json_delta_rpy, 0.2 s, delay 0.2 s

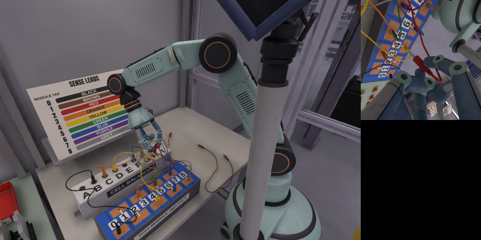R 294 262 271, -59 -6 -80, -80 -2 59, 20, tips 0 28 101, 13 6 146, -10 5 144. Base. Camera -166 573 742, 61 -58 -54, -68 -73 3

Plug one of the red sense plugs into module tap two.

{"arm": {"position": {"x": -24.8, "y": 40.9, "z": -25.7}, "rotation": {"roll": -0.1, "pitch": 1.8, "yaw": 5.7}, "grip": 0.03}}
